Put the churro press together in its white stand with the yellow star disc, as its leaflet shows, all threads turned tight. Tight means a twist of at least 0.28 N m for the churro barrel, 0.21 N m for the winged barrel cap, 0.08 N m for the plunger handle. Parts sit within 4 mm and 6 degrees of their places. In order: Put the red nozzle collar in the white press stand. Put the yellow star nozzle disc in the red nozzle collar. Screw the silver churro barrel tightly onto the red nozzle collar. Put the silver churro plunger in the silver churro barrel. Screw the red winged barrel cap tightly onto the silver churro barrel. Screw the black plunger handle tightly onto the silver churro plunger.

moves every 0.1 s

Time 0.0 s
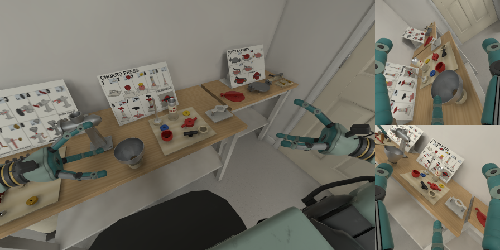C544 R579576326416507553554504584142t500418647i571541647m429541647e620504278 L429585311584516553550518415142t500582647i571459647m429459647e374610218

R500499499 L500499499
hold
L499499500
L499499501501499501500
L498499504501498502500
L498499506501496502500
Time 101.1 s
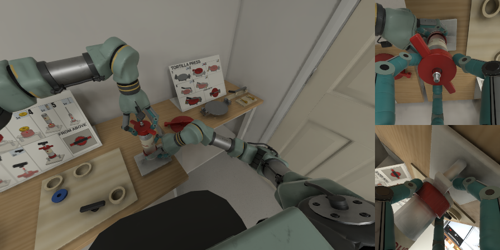C545 R457634340421562505525539411062t500465646i531518647m463526648e568615316 L453591338500600500448500415056t500535646i531482646m469482646e402536291

L501506498
L500506498
L500506498
L500506499
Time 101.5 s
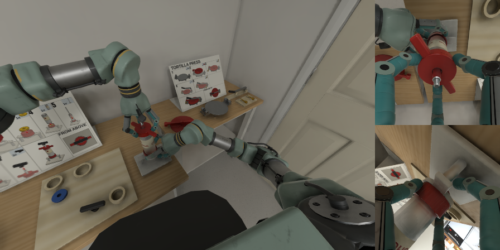C545 R457634340421562505525539411062t500465646i531518647m463526648e568615316 L453594338500600500448500415056t500535646i531482646m469482646e401537291

L500506499
L501506499
L501505499
hold
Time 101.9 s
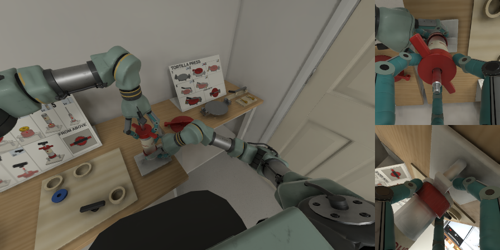C545 R457634340421562505525539411062t500465646i531518647m463526648e568615316 L454596338500600500448500415056t500535646i531482646m469482646e401539291

L500501498
R500499499500500500500 L500499499t500485495i480512492m520512492
L500499498
hold
hold
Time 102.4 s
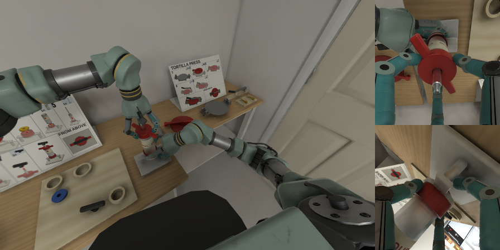C544 R461631342421562505524539411061t500466646i531518647m463527648e572612317 L458593340500600500447500415055t500535646i531482646m469482646e405536294

R501499498
hold
L500499499500503500500
L500500499500518500500
L499500499500535500500
L499500499500550500500
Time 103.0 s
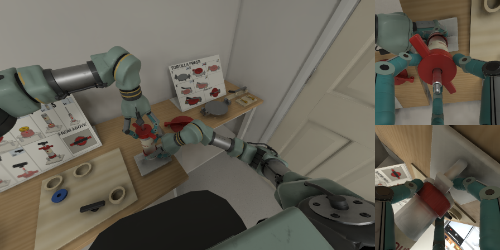C545 R457633340421562505525539411061t500466646i531518647m463527648e568615316 L453596338500600500436500423055t500535646i530482646m469483646e401538291

L499500499500556500500
L499500500501559500500
L499500500501559500500
L499500500501559500500
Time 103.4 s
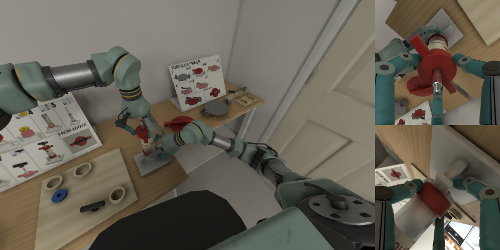C544 R461631342421562505524539411061t500466646i531518647m463527648e572612317 L458594341500600500403500476055t500535646i531481646m469483646e406533293

L499500500500559500500
L499500500500560500500
L499500499500560500500t500484495i481514492
L499500499501560500500
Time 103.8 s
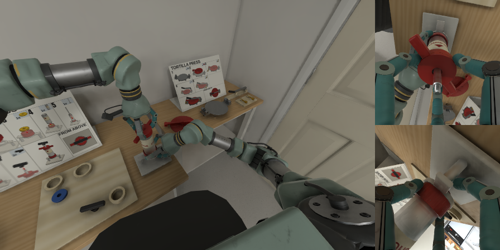C544 R461631342421562505524539411061t500466646i531518647m463527648e572612318 L458594341500600500408500539055t500535646i531481646m469482646e406531293

L500499499501559500500
L500499499501559500500
L500499499500559500500
L499500499500559500500
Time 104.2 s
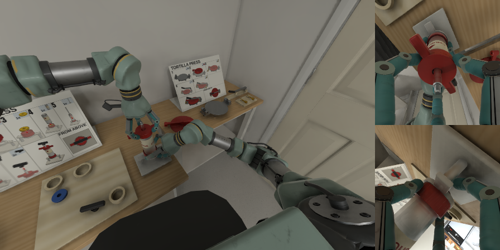C544 R461631342421562505524539411061t500466646i531518647m463527648e572612317 L458594341500600500444500583055t500535646i531482646m469482646e407528292

L499500499500559500500
L499499499501560500500m521511492
L500499499501560500500
L500500499500560500500
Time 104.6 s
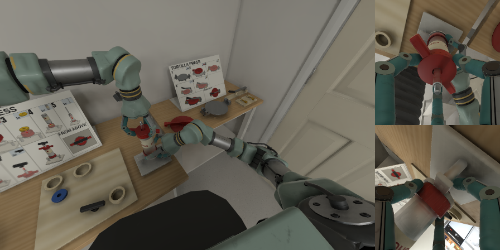C544 R461631342421562505524539411061t500466646i531518647m463527648e572612317 L458594341500600500505500600055t500535646i531482646m469482646e407527292

L500500499500559500500
L500500499500559500500
L499500499500559500500
L499501498500560500500
